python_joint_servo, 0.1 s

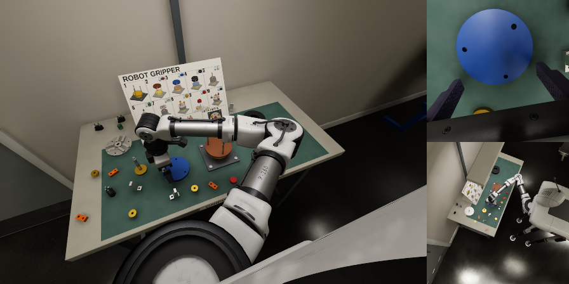R joints 60 84 -96 125 82 -88 151, 632 18 886, 0 0 -100, -100 -8 0, 110. Torso joints 686. Base. Head -21 51. Camera 241 -27 1472, 59 -22 -78, -36 -93 0
arm.servo_j([1.047, 1.473, -1.684, 2.177, 1.425, -1.538, 2.634])
arm.gripper.move(0.110)
torso.move(0.686)
base.move(0.000, 0.000, 0.000)
head.move(-0.365, 0.889)

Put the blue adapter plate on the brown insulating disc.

arm.servo_j([1.056, 1.469, -1.690, 2.182, 1.417, -1.534, 2.631])
